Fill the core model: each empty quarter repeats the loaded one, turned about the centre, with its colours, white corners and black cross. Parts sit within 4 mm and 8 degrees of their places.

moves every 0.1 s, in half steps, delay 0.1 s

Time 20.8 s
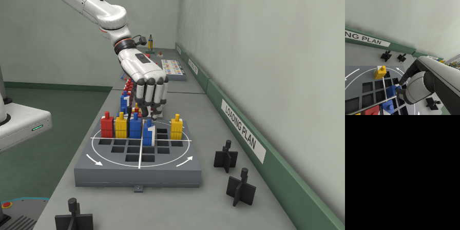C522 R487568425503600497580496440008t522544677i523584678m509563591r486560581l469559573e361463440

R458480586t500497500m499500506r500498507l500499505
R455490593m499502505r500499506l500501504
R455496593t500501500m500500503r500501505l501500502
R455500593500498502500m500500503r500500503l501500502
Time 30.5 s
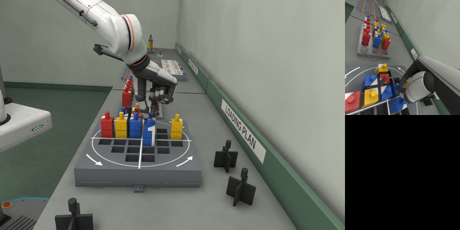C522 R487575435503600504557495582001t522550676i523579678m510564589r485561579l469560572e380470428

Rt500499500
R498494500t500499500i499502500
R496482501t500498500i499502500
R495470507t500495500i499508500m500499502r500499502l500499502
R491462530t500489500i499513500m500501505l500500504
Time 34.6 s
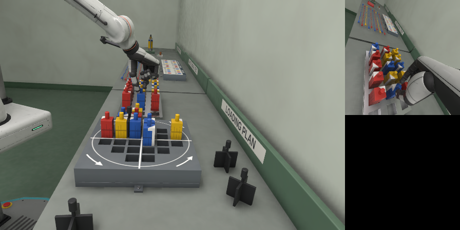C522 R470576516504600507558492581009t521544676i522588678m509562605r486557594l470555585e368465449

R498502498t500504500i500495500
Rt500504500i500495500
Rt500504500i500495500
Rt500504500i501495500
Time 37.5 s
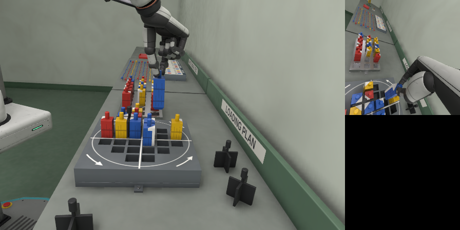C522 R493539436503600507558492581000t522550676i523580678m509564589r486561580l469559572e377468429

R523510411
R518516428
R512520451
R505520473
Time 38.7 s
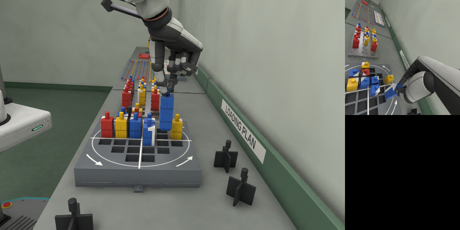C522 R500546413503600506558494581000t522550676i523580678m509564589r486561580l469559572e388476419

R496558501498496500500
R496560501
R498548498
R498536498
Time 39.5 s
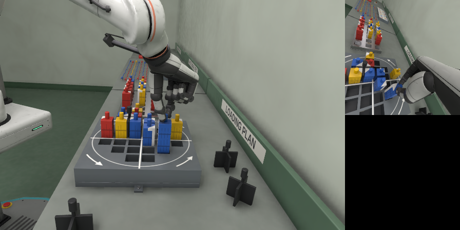C522 R500565413502600505556495583000t522550676i523580678m509564589r486561580l469559572e391478418

R498534498
R498530498
R496522501
R496512501
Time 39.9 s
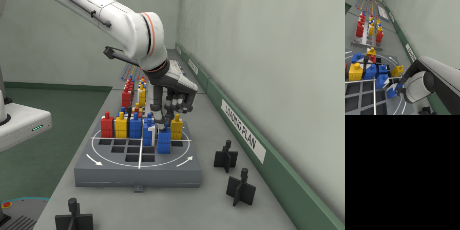C522 R500573413502600505556495583000t522550676i523580678m509564589r486561580l469559572e393480418

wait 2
Rt501507498i501493498
R498498500t500499500i500499500
Ri500501500
R498494500t500499500i500501500
R496482503t500499500i500502500
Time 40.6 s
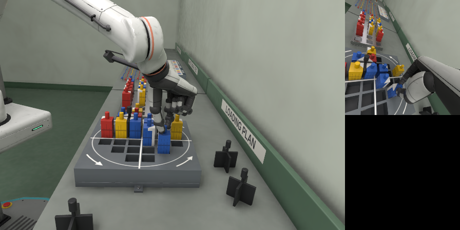C522 R500575413502600505556495583003t521548676i523581678m509564589r486561580l469559572e393480418

R496466511t500498500i499503500
R492460538t500491500i498511500m500497504r500500504l501498504
R490464569t500489500i499513500m500499505r500498505l500498504
R487476591t500492500m499499510r500497509l501496505
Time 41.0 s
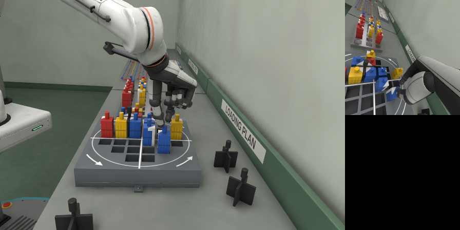C522 R499569417503600505556495583008t521545676i522586678m509563590r486560581l469558573e391478420

R485488602r500498507l501498506
R482496609m500500504r500500505l501499505
R482498609m500500503r500500503l500501504
R482498609502502500500m500500503r500500503l501500503
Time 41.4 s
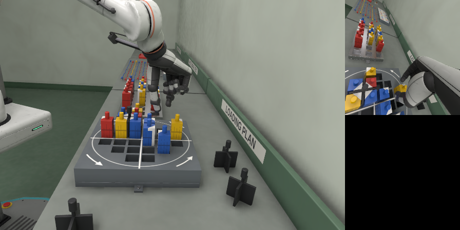C522 R496566439502600504556495583021t521537676i522596678m509562599r486558590l470555581e385472429

R484498608m500500503
R484498608m500500503r500499502
R484498606502500498500m500500503l500500501
R482496607
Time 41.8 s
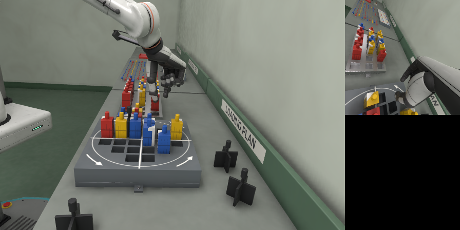C522 R494566460502600504557495582021t521536676i522596678m509561602r486558593l470555584e380469436

R482496607
R482498607
R484498606
R484496606
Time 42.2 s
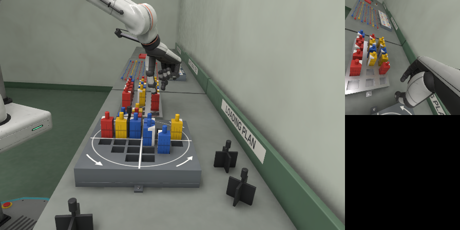C522 R491566484502600504557495582021t521536676i522596678m509561605r486557594l470555585e378468443

R484498604504500497500
R485504592
R489512577
R493516552
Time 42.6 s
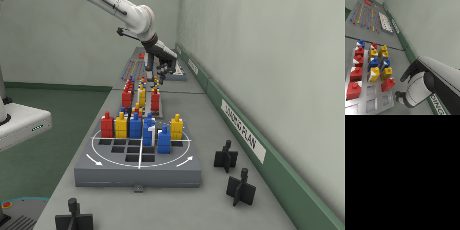C522 R487567510503600505557494582021t521536676i522596678m509561605r486557594l470555585e378469449

R495518529
R496512511502502500500
hold
hold
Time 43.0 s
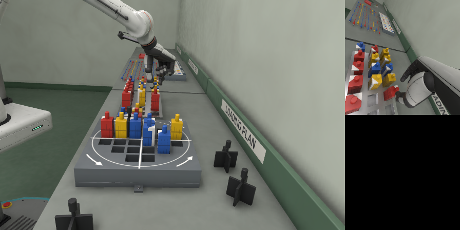C522 R487571518503600505558494582021t521537676i522596678m509561605r486557594l470555585e379470452

R500498498
Rt500502501i499497500
R499504496t500504500i499495500
R497510494t500505500i500495500
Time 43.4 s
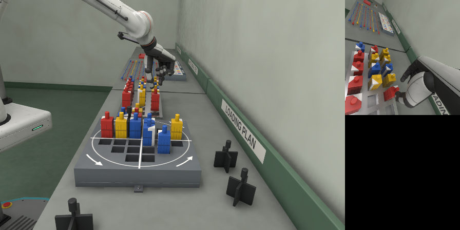C522 R487571518503600506558493581020t521537676i522595678m509561605r486557594l470555585e379470452

R497514494t500505500i500494500
R497514496502500498500t500504500i501494500
R498514498t500504500i501494500
R498514498t500504500i501494500
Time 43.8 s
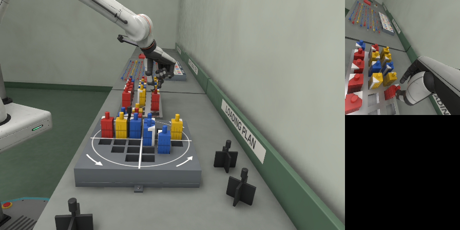C522 R487574518504600506558493581010t521543677i522588678m509561605r486557594l470555585e380470452

R498512498t500504500i500494500
R498510498t500504500i500494500
Rt500505500i501494500
Rt500501500i500498500
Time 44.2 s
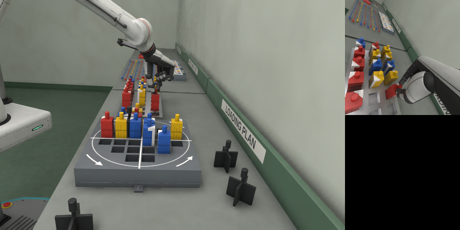C522 R487577518504600507558492581002t521548677i522581679m509561605r486557594l470555585e381471452

Rt500505498i501493497m500500499r500500499l500501499
Rt501512496i502487495m500500496r500500496l501501496
Rt502517495i503483494m500500495r500500496
Ri503484494m500500495r500500496l501501496
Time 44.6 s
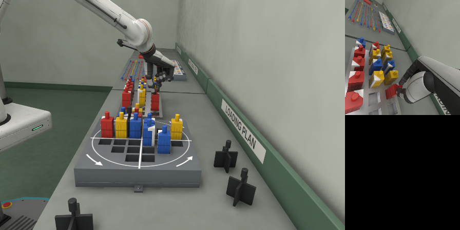C522 R487577518504600507558493581000t521549676i523579678m509562603r486557592l470556583e381471452

Rm500500495r500500496l501501496
Rm500500496r500500496
Rm500500496r500501496l500501497
R496496499m500500496r500501496l500501497
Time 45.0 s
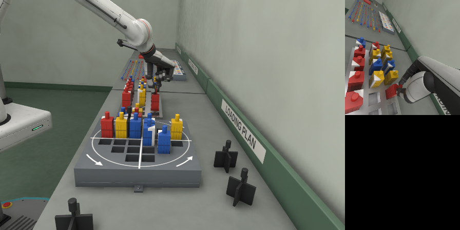C522 R487577518504600507558492581000t522549676i523578678m509562597r486557587l470557578e381471452

Rm500500496r500501496l500501497
Rm500500496r499501496l500501497
hold
Rm500502498r499502498l500501498
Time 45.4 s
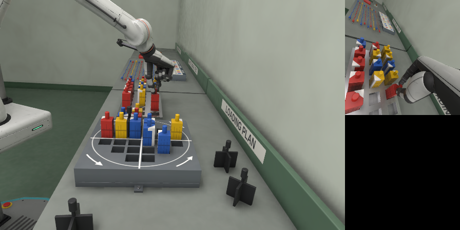C522 R486577518504600507558492581000t522549676i523578678m509562592r486558582l470558574e381471452

R498490498
R498474498
R498454498m500500499r500502499
R498436500
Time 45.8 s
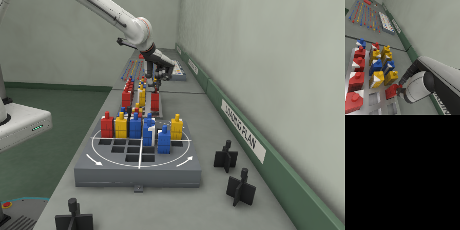C522 R486576518504600507558492581001t522549676i523578678m509564590r486559580l469560572e380470452

R498422490
R499414470
R497416446
R497426425
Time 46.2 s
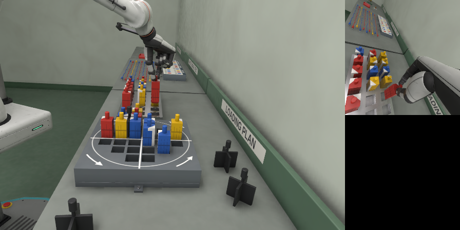C522 R486559515504600507558492581001t522549676i523578678m509564589r486561579l469560572e375468449

R497440411
R495456403
R496466397
R496474393
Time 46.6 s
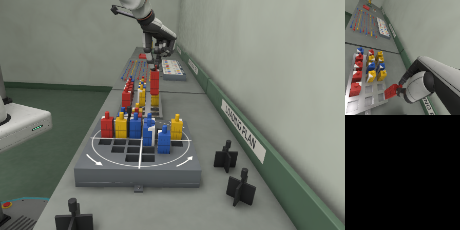C522 R486546497505600507558492581001t522549676i523578678m509564589r486561579l469560572e368465444

R495480391
R496488393499500504500
R497496401
R497504411
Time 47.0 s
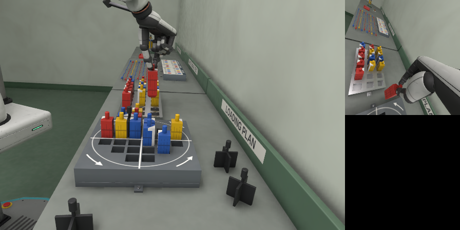C522 R485541474504600507558492581001t522549676i523578678m509564589r486561579l469560572e365464439

R496512432
R496518456
R498516476t503517495i502485495
hold
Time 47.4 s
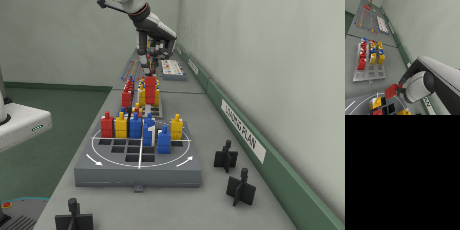C522 R484544459503600507558492581001t522549676i523578678m509564589r486561579l469560572e366464436

hold
hold
R500512498496494501500
R503528495496490501500
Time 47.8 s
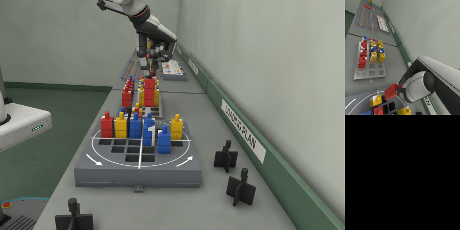C522 R484545458503600507558493581000t522550676i523579679m509564589r486561579l469560572e367464436

R504544497
R500554498500498500500
R496558499
R496552499
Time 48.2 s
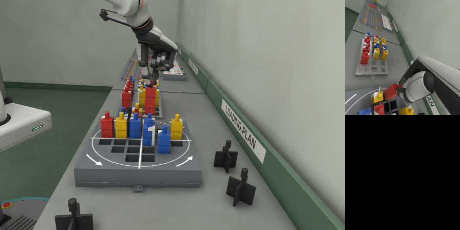C522 R485554458502600505554495584000t522550676i523579679m509564589r486561579l469560572e371466435

R496540499
R496530499
R498522498
R498524498
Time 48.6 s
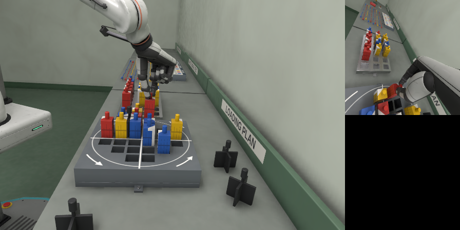C522 R485564458502600505554495584000t522550676i523579679m509564589r486561579l469560572e374467435

R498530498
R498534498
R496530499
R496522499
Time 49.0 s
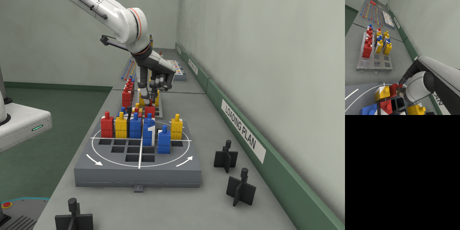C522 R485571458502600505554495584000t522550676i523579679m509564589r486561579l469560572e376468435

R498512498t501516495i503484494
hold
hold
R496498501
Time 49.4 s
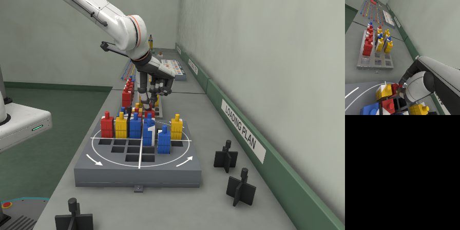C522 R485575458502600505554495584000t522550676i523579678m509564589r486561579l469560572e378468435

Rt501512496i502488496
Rt500504499i500496499
R498496498t500499500i500501500
Rt500499500i500501500
R498492498t500499500i500502500
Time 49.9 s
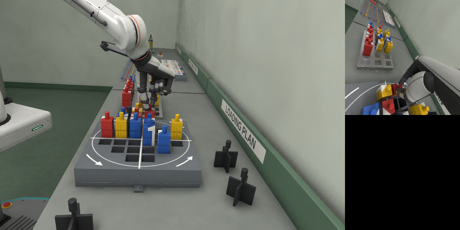C522 R485575458502600505554495584003t522548677i523580679m509564589r486561579l469560572e377468435

R496480503t500498500
R493468507t500495500i499507500m500499502r500499502l500499502
R481462530t500490500i498513499m500500503
R467464554500502500500t500490500i499513499m500498510r500497508l501497507
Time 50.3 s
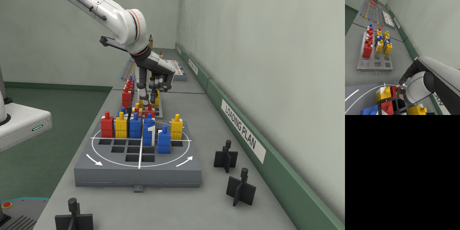C522 R485571459502600505554495584007t522545677i523583679m509563590r486560580l469559572e376467435

R454474575t500495500i499508500m500499506r500498506l501498504
R448488586m500497507l501498507
R447496590502502498500m500498505r500500503l501499506
R447498590l501499505
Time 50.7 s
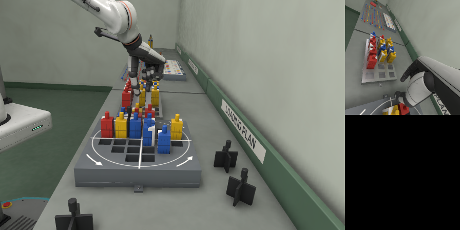C522 R475566477502600504555495583020t522537677i522597678m509560599r486558587l469556580e366464439

R445498591502502500500m499501503r500500503
R447498590r500500503l500500501
R446498588502502500500m500501502r500500503
R448498586m500501502r500500503
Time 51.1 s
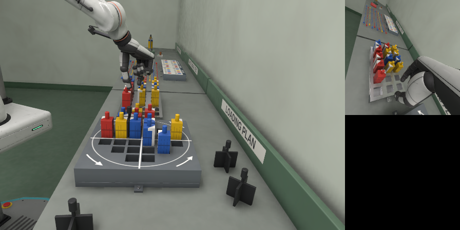C522 R464566497503600505556495582020t522537677i522597678m509560603r486558592l470555584e356462442

R454506575502502500500m500501502
R462512563m500501502
R473518543
R484518523504500499500
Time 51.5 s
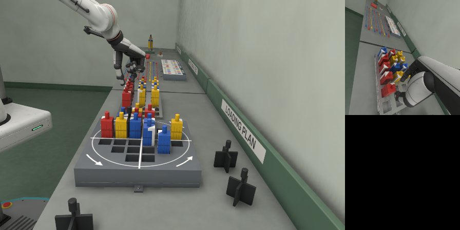C522 R455568513503600505557494582021t522537677i522597678m509561605r486558594l469555584e352462443

R493512507
hold
hold
hold
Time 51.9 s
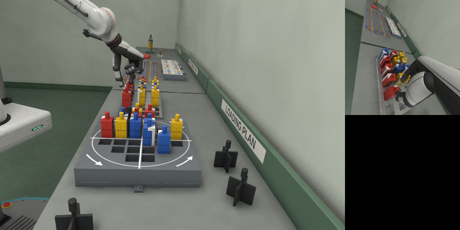C522 R453570515503600506558493582021t522537677i522597678m509561606r486558594l469555584e352462443

hold
hold
R500500498
hold
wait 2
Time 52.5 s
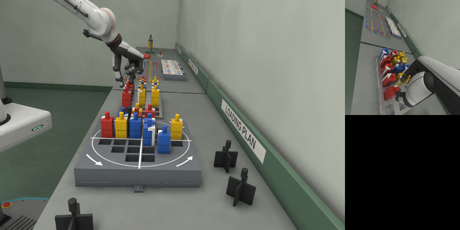C522 R454570515503600506557493582021t522537677i522597678m509561606r486558594l469555584e353462443

R498504498t500505500i500494500
R498510498
R498516498t500505500i500493500
R498516498t499504500i500493500
R498516498t499504500i500493500
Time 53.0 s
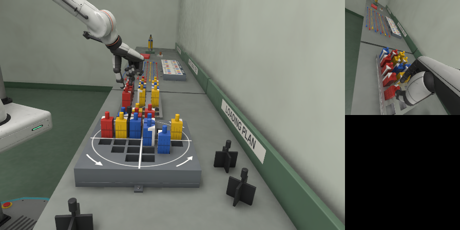C522 R454573515503600506557493582013t522542677i522590679m509561606r486558594l469555584e354462444

R500514498t500504500i501493500
R500512498t500505500i501493500
R498508498t500505500i501493500
Rt500505500i501493500
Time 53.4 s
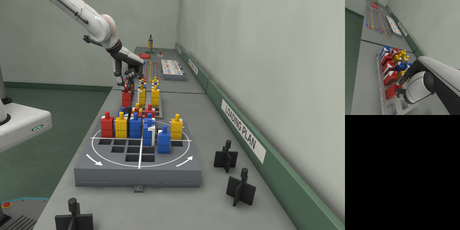C522 R454576515503600506557493582003t521547677i523582679m509562606r486558594l469555584e355462445

R498500498t501503499i501494498m500500499
Rt501509497i502488495m500500496r500500497l501501498
Rt502516495i503484493m500499495r500500496l501501496
Rt502517495i503484494m500500495r500500496
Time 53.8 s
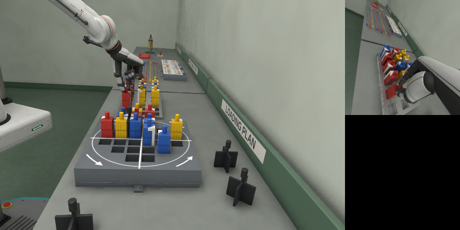C522 R453577515503600506557493582001t521548677i523579679m509562605r486558594l469555584e355462445

Rm500500495r500500496l501501496
R500494498m500500495r500500496l501501497
R500482498m500500496r500501496l501501497
R500466498m500500496r499501496l500501497
